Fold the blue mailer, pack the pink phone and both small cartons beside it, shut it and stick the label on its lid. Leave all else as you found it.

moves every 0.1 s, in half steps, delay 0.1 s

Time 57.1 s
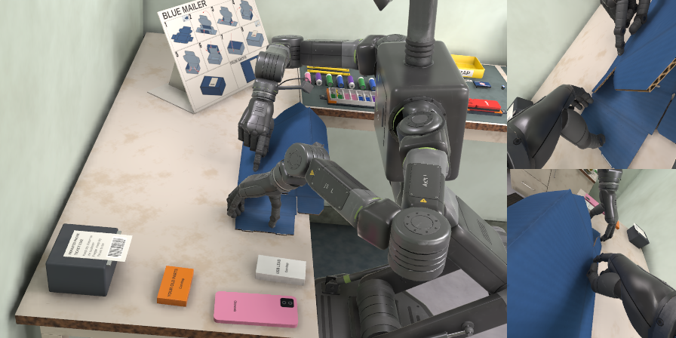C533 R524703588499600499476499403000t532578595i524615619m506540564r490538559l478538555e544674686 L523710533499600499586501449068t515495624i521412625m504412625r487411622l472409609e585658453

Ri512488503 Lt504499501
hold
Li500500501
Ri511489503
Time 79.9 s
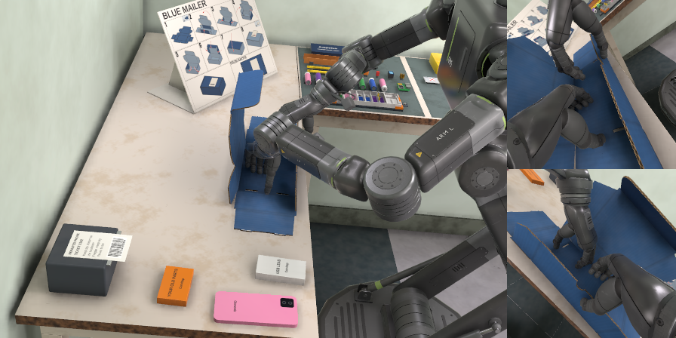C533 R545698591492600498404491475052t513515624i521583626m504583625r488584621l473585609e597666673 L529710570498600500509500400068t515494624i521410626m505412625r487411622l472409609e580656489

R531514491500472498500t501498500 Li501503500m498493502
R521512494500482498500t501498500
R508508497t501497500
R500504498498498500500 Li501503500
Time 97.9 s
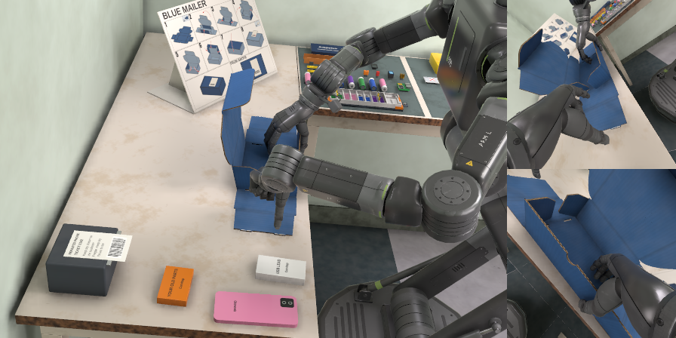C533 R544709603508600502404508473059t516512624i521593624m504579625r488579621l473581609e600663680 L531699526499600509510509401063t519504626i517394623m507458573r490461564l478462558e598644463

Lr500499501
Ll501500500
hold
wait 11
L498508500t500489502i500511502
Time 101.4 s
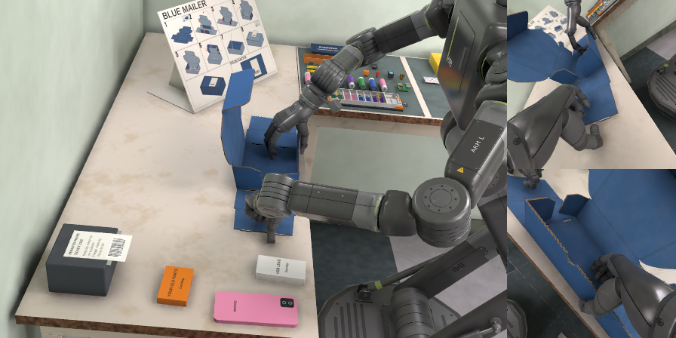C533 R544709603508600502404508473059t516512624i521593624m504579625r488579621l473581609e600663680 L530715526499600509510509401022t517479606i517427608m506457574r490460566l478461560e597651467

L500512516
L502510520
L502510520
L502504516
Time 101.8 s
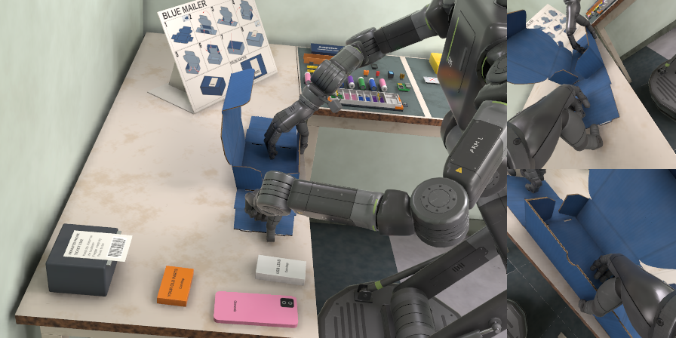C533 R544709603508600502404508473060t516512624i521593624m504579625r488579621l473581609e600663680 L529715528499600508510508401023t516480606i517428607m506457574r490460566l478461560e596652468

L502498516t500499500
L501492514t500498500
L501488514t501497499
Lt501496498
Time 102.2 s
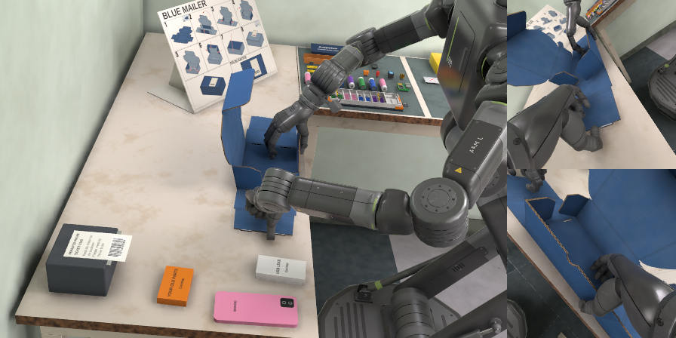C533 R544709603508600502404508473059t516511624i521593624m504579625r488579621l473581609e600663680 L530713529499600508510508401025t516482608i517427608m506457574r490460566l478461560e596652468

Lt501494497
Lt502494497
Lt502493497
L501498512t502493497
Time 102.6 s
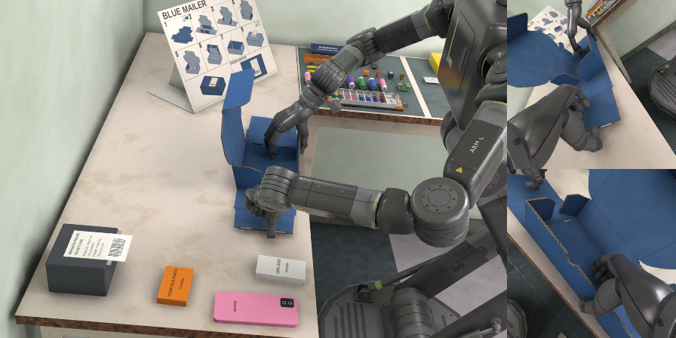C533 R544709603508600502404508473059t516511624i521593624m504579625r488579621l473581609e600663680 L530713529499600508510508401025t516482608i517427608m506457574r490460566l478461560e596651468

L500488516502502500500t502492497
L502478520506502501500t502492496
L502470524510500499500t502491496e499490494
L501468528512500499500t502491496
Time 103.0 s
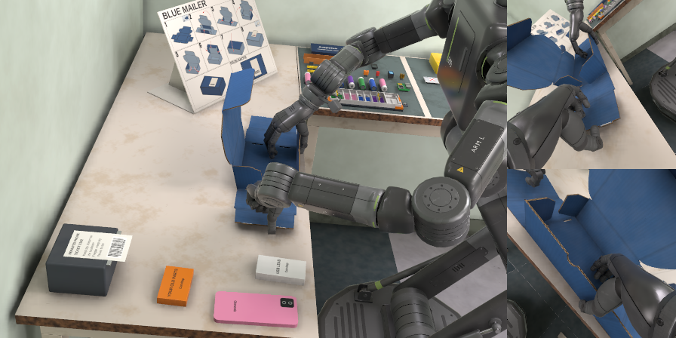C533 R544709604508600502404508474059t515511624i520592624m504579625r488579621l473581609e600663680 L530709530499599511509511401024t516480607i517427608m506457574r490460566l478461560e596651467

L501468532514500501500
L504474541514500501500
L503482551518500500500
L504494559520500500500t500496500
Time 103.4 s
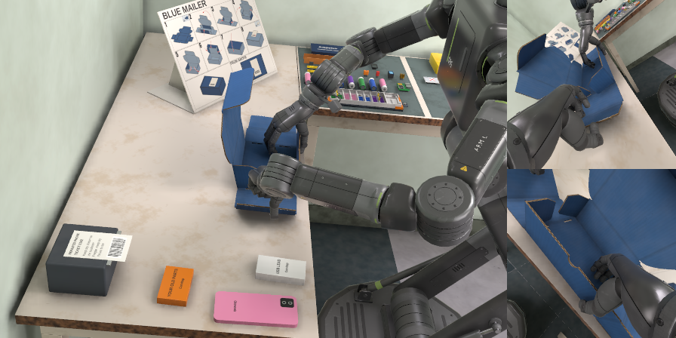C533 R544709604508600502404508474059t515511624i520591624m504579625r488579621l473581609e600663680 L530701535497598520510520402019t518476604i517427608m506457574r490460566l478461560e597649466

L504506561522500500500
L501516546520502500500t499500503
L498524500518502500500t498505505
L493524451516500500500t498510506
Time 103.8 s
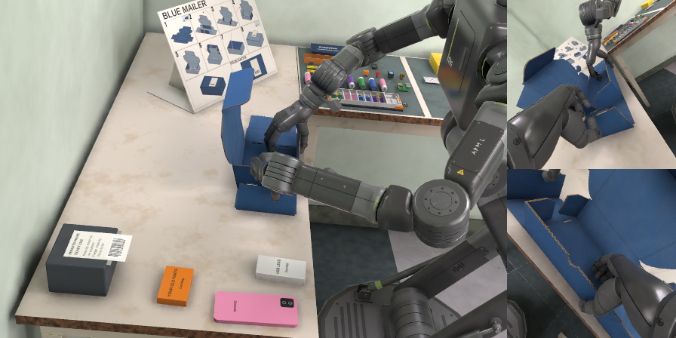C533 R544709604508600502404508474059t515512624i520592624m504580625r488579621l473581609e600663680 L531699545496594534508534406011t519467600i517427608m506457574r490460566l478461560e597653468

L491514413518498500500t497513508
L490502402520500500500t497515508e524496482
L491488413518500502500t498510504e514490485
L491480431512500501500t500502500e507488489
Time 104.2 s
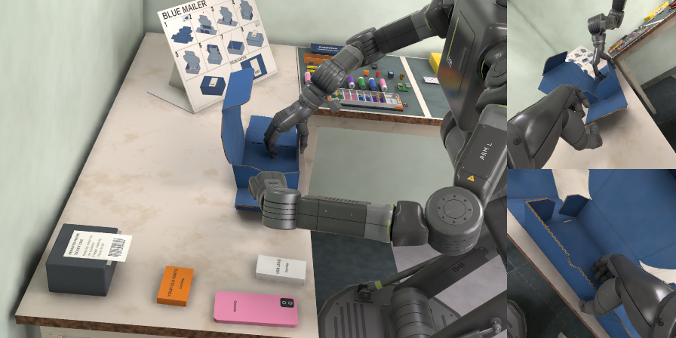C533 R544709604508600502404508474059t515512624i520591624m504579625r488579621l473581609e600663680 L529699528495589546509546412023t516480608i517427608m506457574r490460566l478461560e602654465

L496490461506500501500t501498499
Lt501497498
hold
hold
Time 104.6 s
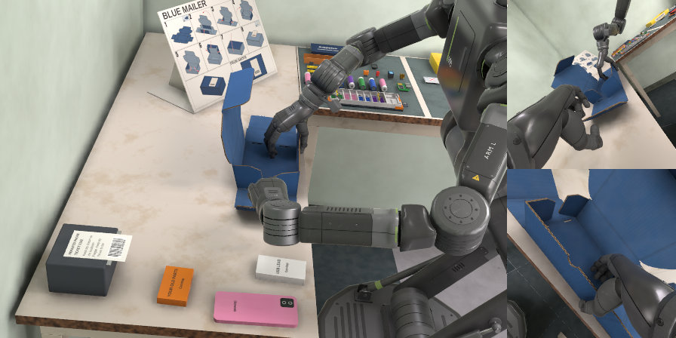C533 R544709604508600502404508474059t515512624i520591624m504579625r488579621l473581609e600663680 L529696521495587550509550414022t517479606i517427608m506457574r490460566l478461560e603652464

Lt500500501i500499502
Lt501505508i499492510
Lt501515516i498480516
L498502500t499527515i499474513
Lt499527508i500480506
Lt499517502
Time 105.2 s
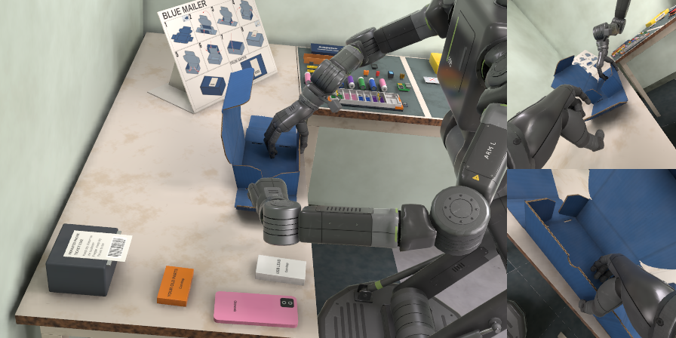C533 R544709604508600502404508474059t515512624i520591624m504579625r488579621l473581609e600663680 L529696521495587550509550414047t518494622i515407624m506457574r490460566l478461560e603652464

Lt499507500i501495499
Lt498503499i500497499
hold
hold
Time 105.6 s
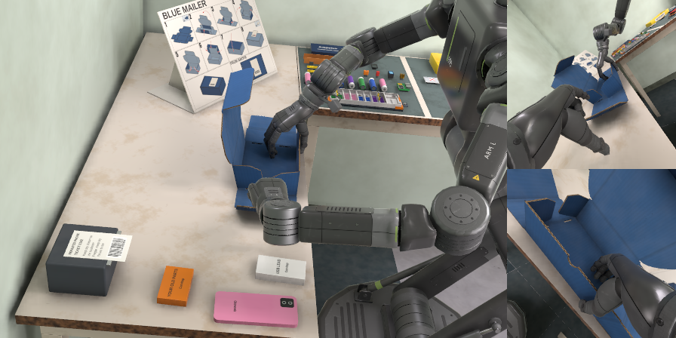C533 R544709604508600502404508474059t515512624i520591624m504579625r488579621l473581609e600663680 L529696521495587550509550414070t516511623i515395624m506457574r490460566l478461560e603652464

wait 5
Lt501500500
hold
hold
hold
hold
L499506510506500501500t500496501i500505501
L500508520510500501500t500489502i500511502
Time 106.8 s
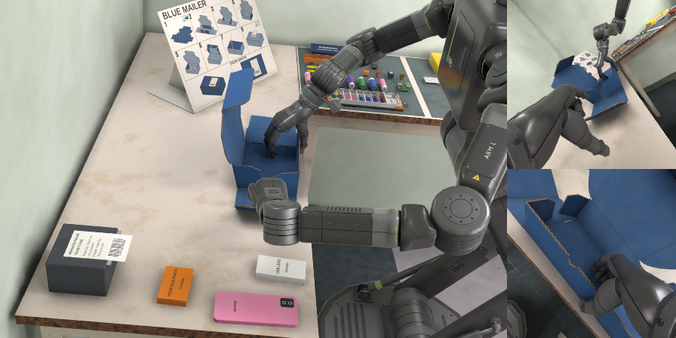C533 R544709604508600502404508474059t515512624i520591624m504579625r488579621l473581609e600663680 L529696521495587550509550414072t516512623i515394624m506457574r490460566l478461560e603652464

L501512528512500501500
L503510532514500501500t500492501i500507501
L503510528514500499500t499495501i500505501l500500499
L502510524512500501500t500484501i501516501m500500498r500500498l500500498
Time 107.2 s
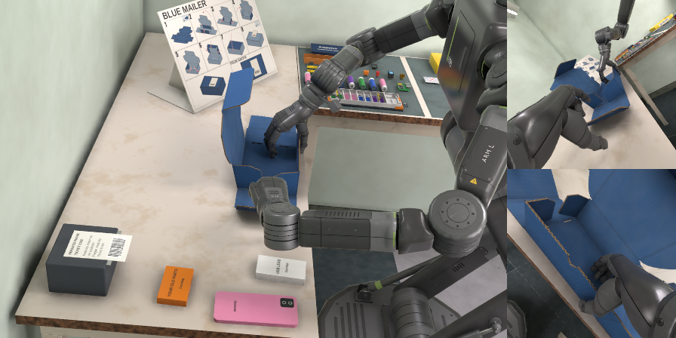C533 R544709604508600502404508474059t515512624i520591624m504579625r488579621l473581609e600663680 L530698526494582557508557418056t516502625i515405626m506457574r490460566l478461560e604656466

L501518532508500501500t500498500i500502500m499500500r500500499l501500500
L502524542t500489500i500510500m500500498r500500498l501500499
L501524548502500500500t499507499i499491499m500500501r500500501l500500501
L501518546t500506499e497512512
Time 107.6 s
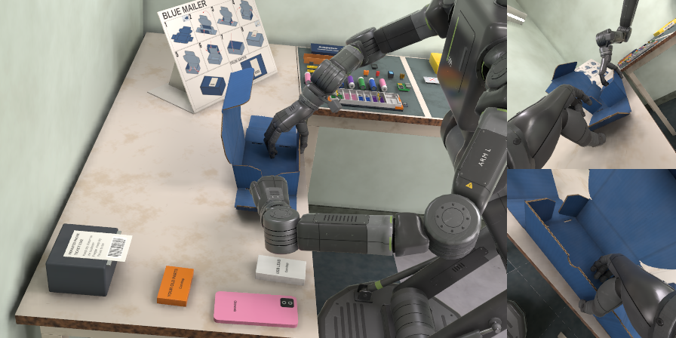C533 R544709604508600502404508474059t515512624i520591624m504579625r488579621l473581609e600663680 L530700533494578562508562422044t515494625i515414626m506457573r490460565l479461559e604660469

L503508547502500500500t500508499l500500501e497508508
L502496544504500500500e497506508
L500476536508500499500
L501460526514500501500
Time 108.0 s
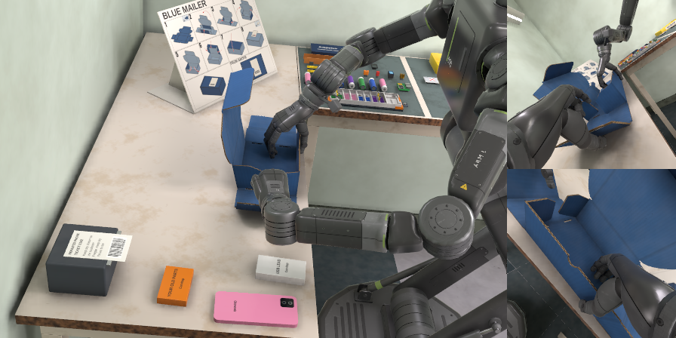C533 R544709604508600502404508474059t515512624i520591624m504579625r488579621l473581609e600663680 L531702543493577563507564423053t515499624i515407626m506457574r490460566l478461560e603663472

L501452526514500501500
L501450532510500501500
L500450540508500501500t501496501
L502456544510500501500t501494501
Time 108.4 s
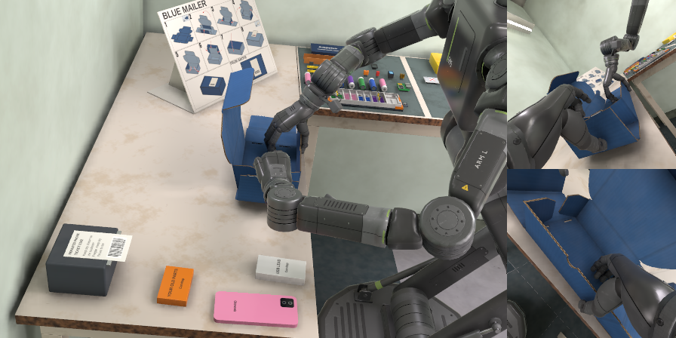C533 R544709604508600502404508474060t516511624i519592624m504580625r488579621l473581609e600663680 L532691549493571570507570429057t514504624i515407626m506457574r490460566l479461560e603663472

L503466551512500499500t501493501
L503474555514500499500e494512516
L503484553514498501500t501494501
L503492551512500501500t501498501
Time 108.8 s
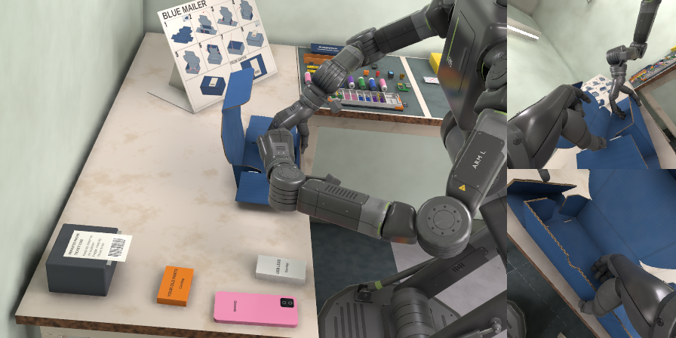C533 R544709604508600502404508474059t516512624i520592624m504580625r488579621l473581609e600663680 L532682560493566575507575435053t515499624i515407626m506457574r490460566l479461560e602664474

L501500546510500501500t500501500
L500502538508500501500t500503500
L498502502500500500500t500502499
L494504463490500499500
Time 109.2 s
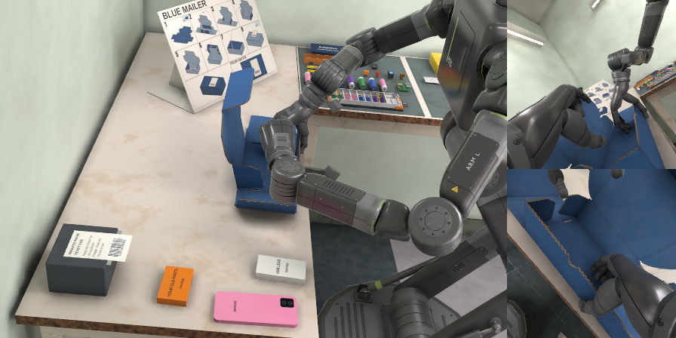C533 R544709604508600502404508474059t516512624i520592624m504579625r488579621l473581609e600663680 L533681570492560580506580441052t515498625i515407626m506457574r490460566l479461560e601669479

L490508435482500498500e502464460
L491512427480500498500e504460456
L492508421486500499500e510466461
L490502417492500499500e513472467
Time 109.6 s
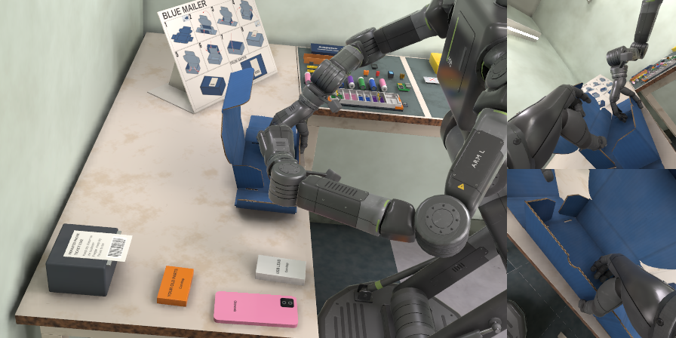C533 R544709604508600502404508474059t516512624i520591624m504579625r488579621l473581609e600663680 L532682558492568573507573432053t515499624i515407626m506457574r490460566l479461560e602663472

L491494411e513472469
L491488413498500498500
L491488427
L493492445
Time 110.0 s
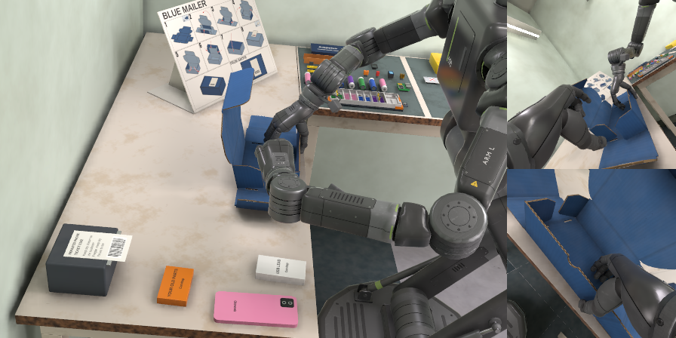C533 R544709604508600502404508474059t516512624i520591624m504579625r488579621l473581609e600663680 L531681540492570571507571430053t515499624i515407626m506457574r490460566l479461560e605657466

L497498472
hold
hold
hold
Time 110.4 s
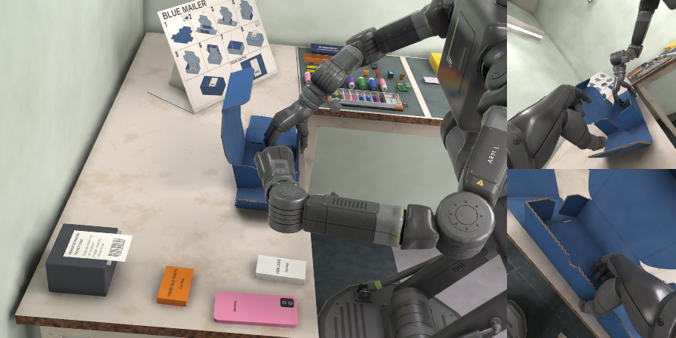C533 R544709604508600502404508474059t516512624i520591624m504579625r488579621l473581609e600663680 L530679532493571570507571430053t515499624i515407626m506457574r490460566l479461560e606655464

L496526498496500500500
L496550496490500499500
L496564496488500499500
L496566496488500499500
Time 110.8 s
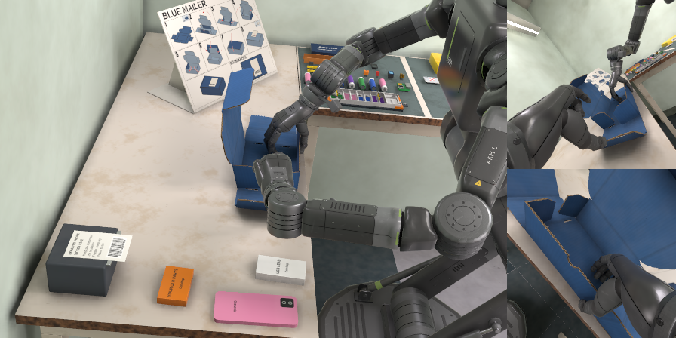C533 R544709604508600502404508474059t516512624i520591624m504579625r488579621l473581609e600663680 L530686531493574567508568427053t515499624i515407626m506457574r490460566l479461560e605656465

L498564498490500499500e495508510
L499560506492500499500
L500548524
L502538540
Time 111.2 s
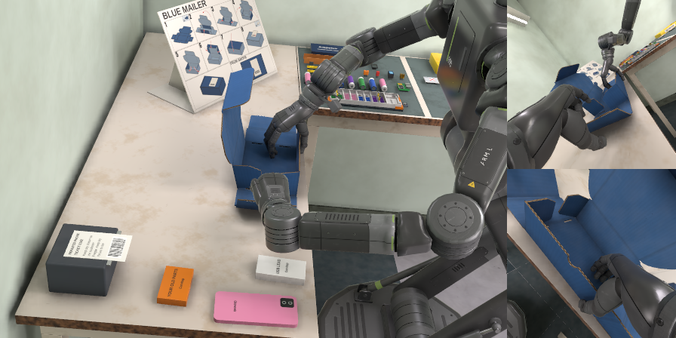C533 R544709604508600502404508474059t516512624i520591624m504579625r488579621l473581609e600663680 L530698531493578563508563423053t515499624i515407626m506457574r490460566l479461560e604659467

L501524546
L501512546
L502498544504500500500
L502486540508500501500
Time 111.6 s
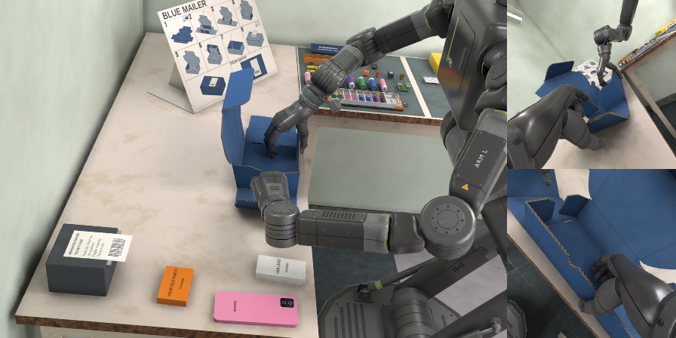C533 R544709604508600502404508474059t516512624i520591624m504579625r488579621l473581609e600663680 L531702541494578563508563423053t515499624i515407626m506457574r490460566l479461560e603663471

L501468532510500501500
L501452528512500501500e501494494
L501446528512500501500
L501450534510500501500
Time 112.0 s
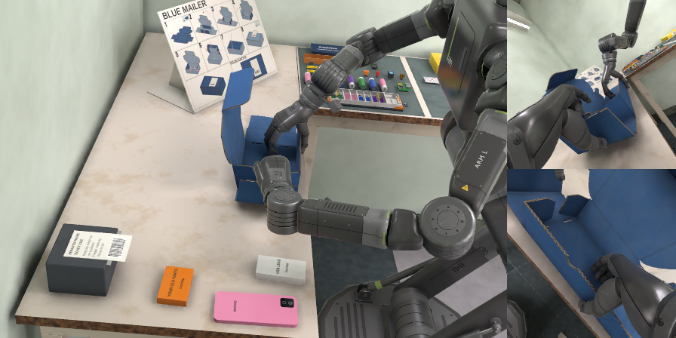C533 R544709604508600502404508474060t516511624i519592624m504580625r488579621l473581609e600663680 L532694548493573568507569428056t515502624i515407626m506457574r490460566l479461560e604663472

L500456540510500501500t500496501
L502464540508500499500
L499482526
L499496510502500500500t501496501
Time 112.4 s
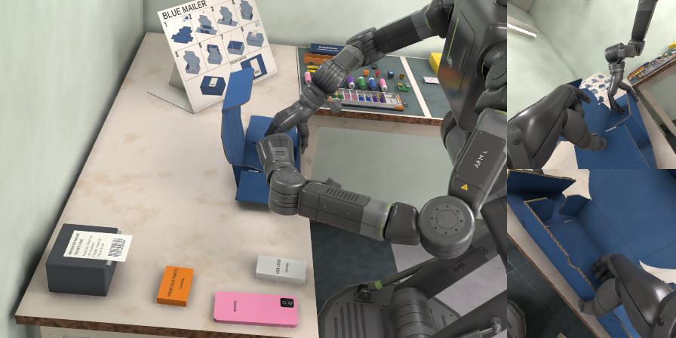C533 R544709604508600502404508474060t516511624i520592624m504580625r488579621l473581609e600663680 L532684556493569572507573432055t514501624i515407626m506457574r490460566l479461560e603663472

Lt501496501
hold
Lt501498501
L495500487498500500500t501495500i500505500
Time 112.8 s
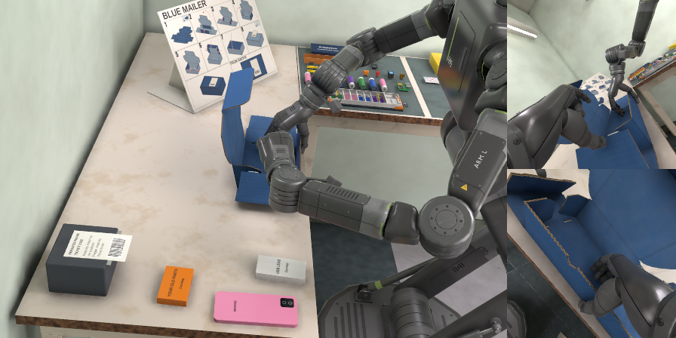C533 R544709604508600502404508474059t516511624i520592624m504580625r488579621l473581609e600663680 L532684556492568573507573432053t514499625i515407626m506457574r490460566l479461560e603663472

L491496467492500499500t500491500i500511500
L489488447490500499500t500492499i500511500e501466470
L491480433490500497500t500492500i500511500
R510532503 L487474430492500497500t500502500i500502500
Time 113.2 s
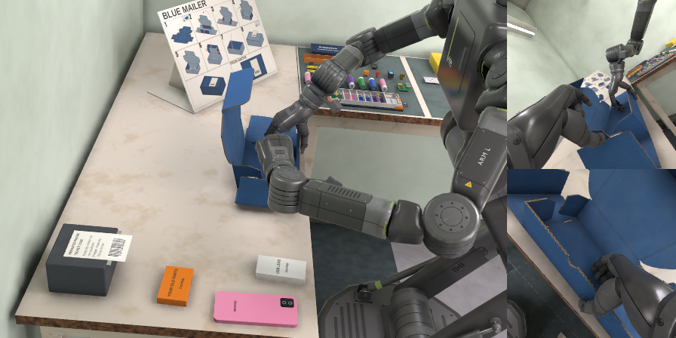C533 R544709604508600502404508474059t516512624i520592624m504579625r488579621l473581609e600663680 L531682547493572569507569428040t515492625i515417626m506457574r490460566l479461560e603659469

L482474436494498497500t501490500i501511499m500500499r500500499l500500499
L468486457492496495500t500500499i500503500m500499500r500499500l501500500
L446508481489492491500t500494500i500504500m500500501r500500501
L426524501485488488500t500497500m500500501r500500501
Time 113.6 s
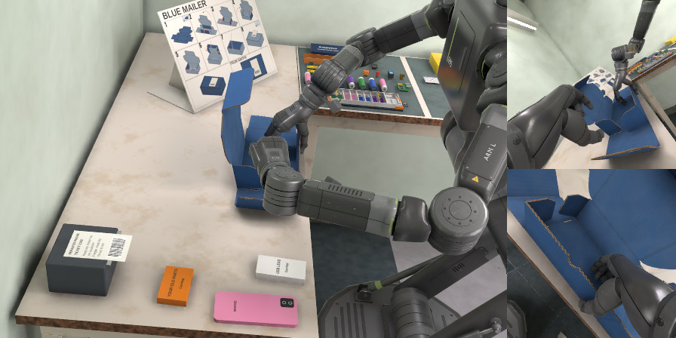C533 R544709604508600502404508474059t516512624i520592624m504579625r488579621l473581609e600663680 L526678536493576564511565425032t515487624i515425625m506456574r490460566l479461559e603653465

L415532508481486486500
L412534511483486488500t500495500e433486550
L412530513489490493500t500489498i501512498m500500499r500500499l500500499
L424524519494494495500t502478495i503523494m500500497r500500497l500500497
